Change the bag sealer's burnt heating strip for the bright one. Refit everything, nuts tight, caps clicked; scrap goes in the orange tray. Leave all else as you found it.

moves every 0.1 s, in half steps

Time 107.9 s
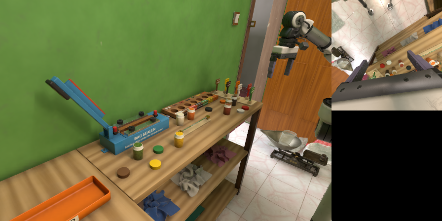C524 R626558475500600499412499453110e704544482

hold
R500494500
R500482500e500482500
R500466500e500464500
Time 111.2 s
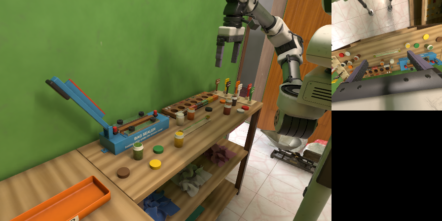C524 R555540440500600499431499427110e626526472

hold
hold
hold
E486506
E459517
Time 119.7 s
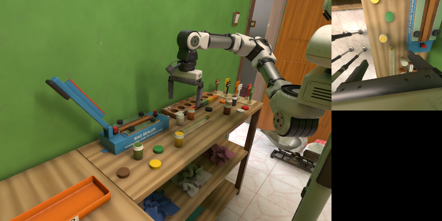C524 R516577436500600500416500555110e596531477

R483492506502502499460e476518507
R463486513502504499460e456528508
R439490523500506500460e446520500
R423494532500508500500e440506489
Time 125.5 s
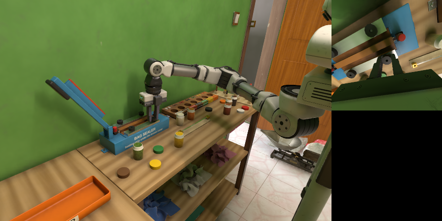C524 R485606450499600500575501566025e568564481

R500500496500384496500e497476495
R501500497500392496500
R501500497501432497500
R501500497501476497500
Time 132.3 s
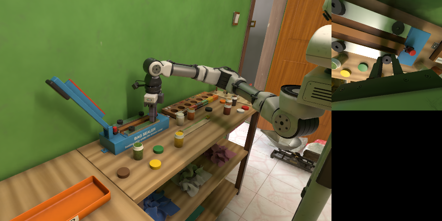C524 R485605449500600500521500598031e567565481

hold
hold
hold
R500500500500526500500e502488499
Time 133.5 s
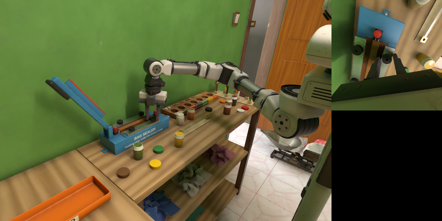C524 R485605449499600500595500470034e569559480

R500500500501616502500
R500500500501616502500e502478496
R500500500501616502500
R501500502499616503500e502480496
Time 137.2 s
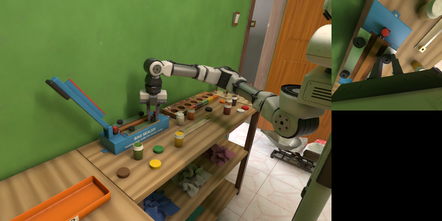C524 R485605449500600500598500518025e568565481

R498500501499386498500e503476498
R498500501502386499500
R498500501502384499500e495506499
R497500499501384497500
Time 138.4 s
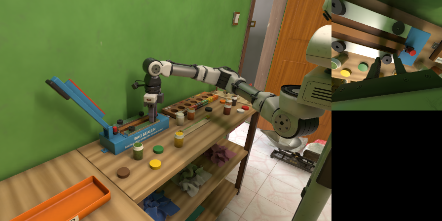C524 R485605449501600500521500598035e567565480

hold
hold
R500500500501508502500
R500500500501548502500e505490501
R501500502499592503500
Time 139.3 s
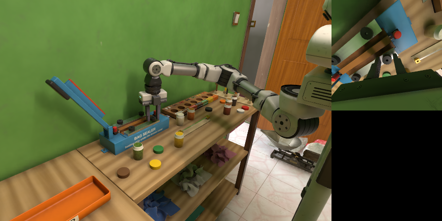C524 R485605449500600500594500534035e568561480

R502498499499616503500e503480498
R500500500501616502500
R500500500501616502500e503482498
R500502500498616501500e505478497
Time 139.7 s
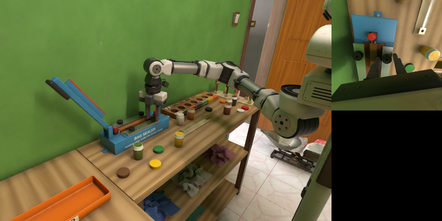C524 R485605449500600500586500449035e569557480

R501500502499616503500
R501498502501616502500e502482496
R500500500501614502500e501478495
R500500500501614502500
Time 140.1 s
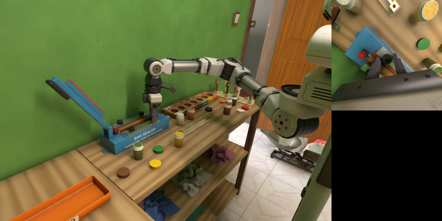C524 R485605449500600500517500401035e570552479

R500500500499616503500e503476493
R500500500499616503500
R500500500499616503500e502472492
R500500500499616503500e499494498
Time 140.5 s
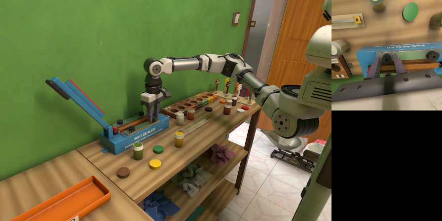C524 R485605449499600500435500424035e571547478

R500500500501616502500
R500500500501616502500
R500498500501616502500e498504501
R500500500499608503486
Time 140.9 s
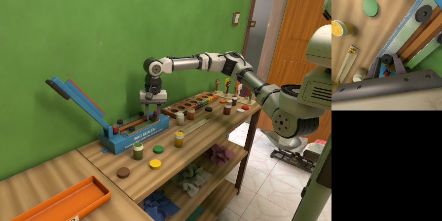C524 R485605449500600501400500501035e570547478

R501502502498566501500
R501500502500524500500
hold
hold
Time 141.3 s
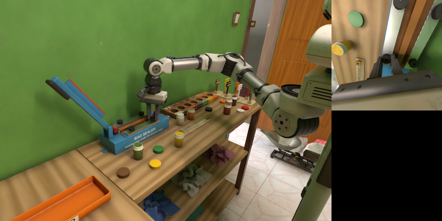C524 R485605449500600500405500531024e570547478

R499500498
R499500498500490500500
R499500498500450500500
R499500498499408498500e499520505
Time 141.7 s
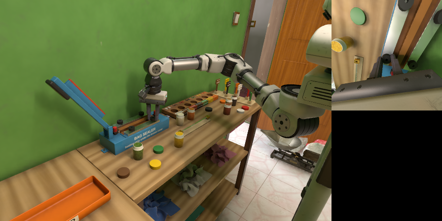C524 R485605449500600501401500515024e570549478

R499500498499388498500
R499500498499384498500e497526507
R499500498499384498500
R501500497501384497500e495520503
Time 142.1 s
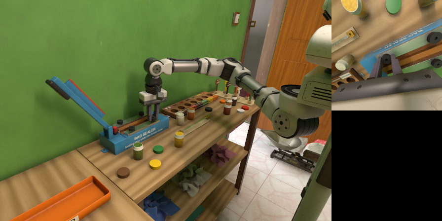C524 R485605449499600500423499436024e570554480

R501500497501386497500
R502500499501386497500e495520503
R502500499500384496500e497516502
R502500499500384496500
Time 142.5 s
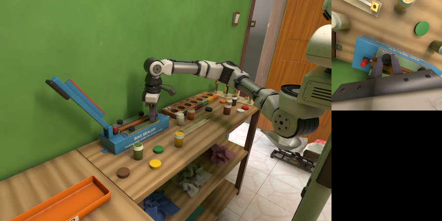C524 R485605449499600500499500400024e569558480

R502500499501384497500e497518502
R502500499499384498500
R500500500498386497500e496512500
R500500500501386497500
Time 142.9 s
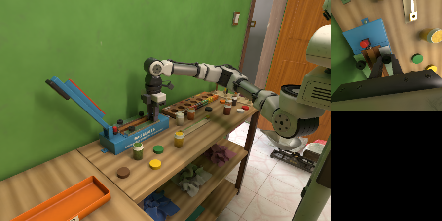C524 R485605449499600499576500435024e568562481

R500500500501384497500e495508499
R501500502501384497500
R501500502499384498500e502490499
R499500503501384497500e503478498
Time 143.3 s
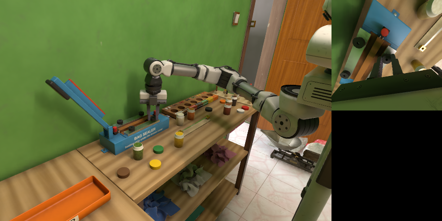C524 R485605449500600499599500516024e568563481

R498496501501384497500
R498494501501384497500e495506499
R498494501499382498500e497502499
R500492500500390500500e503478498
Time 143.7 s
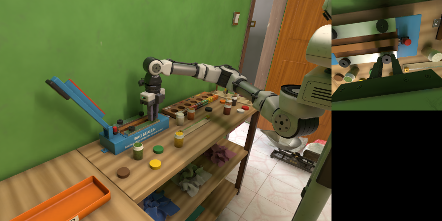C524 R485604449501600500550500586024e567563480

R498494501500432500500e506478499
R498496501500476500500
hold
hold
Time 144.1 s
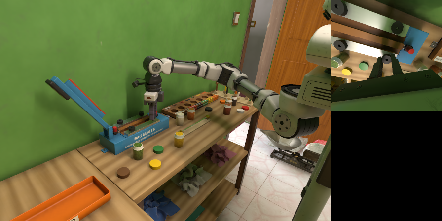C524 R485603449501600500522500598024e568560480

R502482496501516502500
R507466491501536502500
R515468482501566502500e510468497
R523482472500594500500e515466498
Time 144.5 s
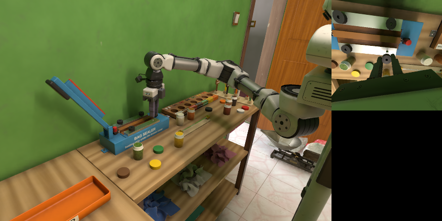C524 R487598447500600500547500588024e569556480

R525492468498608501500e518468499
R525496468499612503500e518470499
R525498468501612502500e517468497
R525500468500610500500e516466495
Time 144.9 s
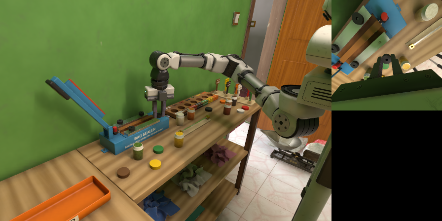C524 R493597440500600500597500525024e573549479

R526506470498610501500e517466494
R525512471499610503500e511496503
R524522469501610502500
R522536471500610500500e504512507
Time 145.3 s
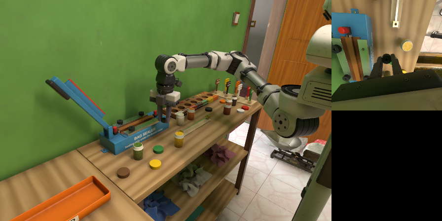C524 R498600433500600500584500445024e575546479

R521560476498602501500e498528508
R516582484499586503500
R508584490501558502500
R502570496500532500500
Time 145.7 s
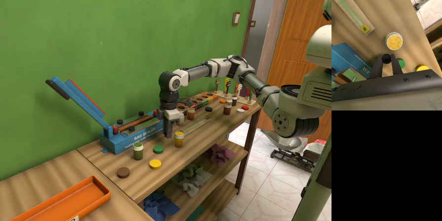C524 R501615430500600500536500407024e575551481

R500548500
R500528500500504500500
R500514500
hold
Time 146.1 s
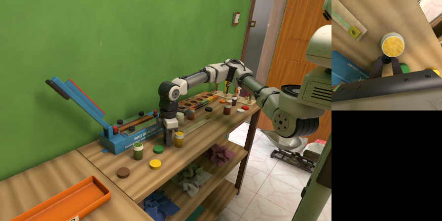C524 R501622429500600500530500404024e574555482

hold
R500502500500500500510
Re502494499
hold
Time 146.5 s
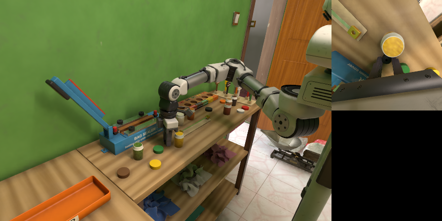C524 R501623429500600500529500404033e574555481

hold
hold
hold
R500490500
R500472500
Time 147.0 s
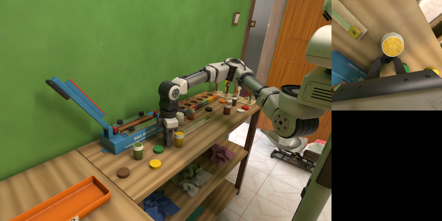C524 R501621429500600500530500404034e574554481

R498450501500518500500
R499432503501552502500
R500418500499582503500e509466492
R500408500499598503500e508472493
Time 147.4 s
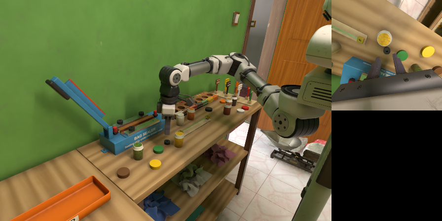C524 R501605429499600500486500401034e576548480

R491418508501602502500e500478493
R477440523502602503500e493486492
R458464544501602506500e488500496
R442486563502604508500
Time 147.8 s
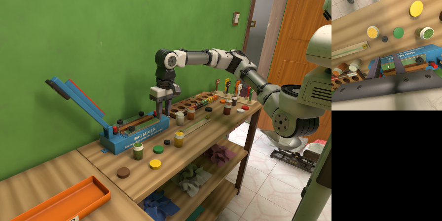C524 R495594436497600502420499440034e575545479

R435498571501606509500
R432500573502606511500e476504491
R432500573503604512500e470514492
R430502574501604513500e467508487
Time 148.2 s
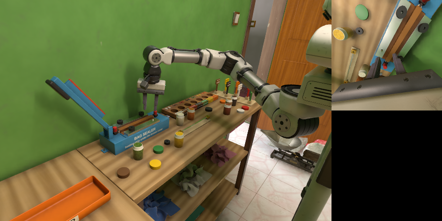C524 R480594452494600506401493515034e569546477

R438510568499604514500e471504487
R450522553498600513500e477504488
R467536534497582511500e485508495
R486542515498556508500
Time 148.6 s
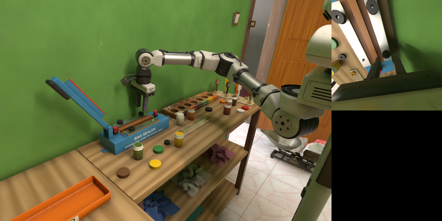C524 R471599462492599508433489573034e564547474

R498540504499530505500
R500536500499512503500
R499526498500502500481
hold
